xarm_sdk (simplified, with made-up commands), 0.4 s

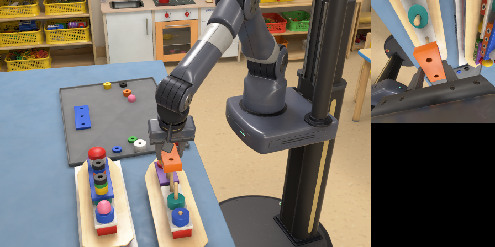R 492 280 181, -4 -34 -94, 99 -15 1, 45. Base. Camera 794 1232 865, -29 -81 -51, -94 34 0
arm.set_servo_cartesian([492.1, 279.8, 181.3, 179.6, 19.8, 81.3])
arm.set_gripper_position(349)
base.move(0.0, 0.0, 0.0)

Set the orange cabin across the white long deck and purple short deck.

arm.set_servo_cartesian([492.5, 280.0, 166.9, 179.6, 19.8, 81.3])
arm.set_gripper_position(266)
base.move(-0.1, 0.1, 0.0)
